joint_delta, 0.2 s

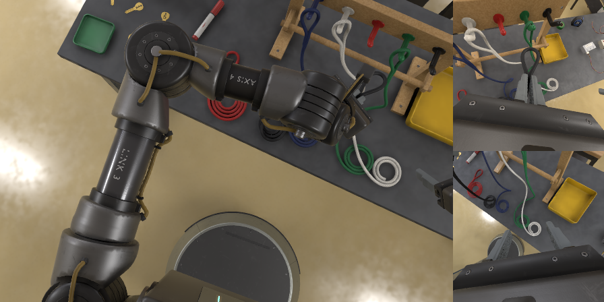R joints 103 59 -107 128 -54 -12 -65, 499 -267 1163, 39 33 -86, 65 -76 0, 70. L joints 94 7 -90 102 -68 -29 -34, 573 -56 1192, 52 -35 -78, -56 -83 0, 6. Torso joints 915. Camera 276 108 2081, 12 5 -99, 34 -94 -1

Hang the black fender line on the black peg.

R500500500499500501499500 L520446514416510525465494
